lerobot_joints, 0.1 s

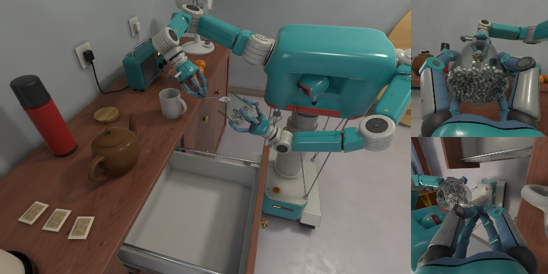R joints 101 125 -92 113 -38 80 -36, 326 -435 329, 8 59 -81, -74 -51 -44, 1, tips 0 -6 122, 9 0 125, 0 8 124, -8 0 123. L joints 80 -4 -95 72 -101 -52 -49, 326 -292 274, 0 -86 52, -66 39 65, 81, tips 0 47 123, 50 0 123, 0 -48 123, -46 0 123. Torso joints 252. Camera 1022 -207 770, -71 -22 -67, -28 96 -2
{"right_j1.pos": 101.1, "right_j2.pos": 124.7, "right_j3.pos": -91.7, "right_j4.pos": 113.0, "right_j5.pos": -38.3, "right_j6.pos": 80.1, "right_j7.pos": -35.9, "right_grip.pos": 0, "right_thumb_x.pos": 0.0, "right_thumb_y.pos": -6.3, "right_thumb_z.pos": 121.7, "right_index_x.pos": 8.7, "right_index_y.pos": 0.0, "right_index_z.pos": 124.6, "right_middle_x.pos": 0.0, "right_middle_y.pos": 7.7, "right_middle_z.pos": 124.4, "right_ring_x.pos": -8.1, "right_ring_y.pos": 0.0, "right_ring_z.pos": 123.0, "left_j1.pos": 79.6, "left_j2.pos": -4.1, "left_j3.pos": -94.9, "left_j4.pos": 71.7, "left_j5.pos": -100.9, "left_j6.pos": -52.0, "left_j7.pos": -49.5, "left_grip.pos": 64, "left_thumb_x.pos": 0.0, "left_thumb_y.pos": 46.6, "left_thumb_z.pos": 122.7, "left_index_x.pos": 50.1, "left_index_y.pos": 0.0, "left_index_z.pos": 122.8, "left_middle_x.pos": 0.0, "left_middle_y.pos": -48.0, "left_middle_z.pos": 122.8, "left_ring_x.pos": -45.7, "left_ring_y.pos": 0.0, "left_ring_z.pos": 122.8, "t1.pos": 251.6}

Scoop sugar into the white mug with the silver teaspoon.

{"right_j1.pos": 101.4, "right_j2.pos": 125.1, "right_j3.pos": -90.1, "right_j4.pos": 109.4, "right_j5.pos": -37.2, "right_j6.pos": 84.2, "right_j7.pos": -36.3, "right_grip.pos": 0, "right_thumb_x.pos": 0.0, "right_thumb_y.pos": -4.2, "right_thumb_z.pos": 119.8, "right_index_x.pos": 0.5, "right_index_y.pos": 0.0, "right_index_z.pos": 120.4, "right_middle_x.pos": 0.0, "right_middle_y.pos": -0.4, "right_middle_z.pos": 120.1, "right_ring_x.pos": -3.7, "right_ring_y.pos": 0.0, "right_ring_z.pos": 120.8, "left_j1.pos": 79.6, "left_j2.pos": -4.1, "left_j3.pos": -94.8, "left_j4.pos": 71.8, "left_j5.pos": -100.8, "left_j6.pos": -52.0, "left_j7.pos": -49.5, "left_grip.pos": 53, "left_thumb_x.pos": 0.0, "left_thumb_y.pos": 16.9, "left_thumb_z.pos": 114.9, "left_index_x.pos": 7.2, "left_index_y.pos": 0.0, "left_index_z.pos": 109.9, "left_middle_x.pos": 0.0, "left_middle_y.pos": -5.0, "left_middle_z.pos": 108.8, "left_ring_x.pos": -3.8, "left_ring_y.pos": 0.0, "left_ring_z.pos": 107.8, "t1.pos": 251.7}
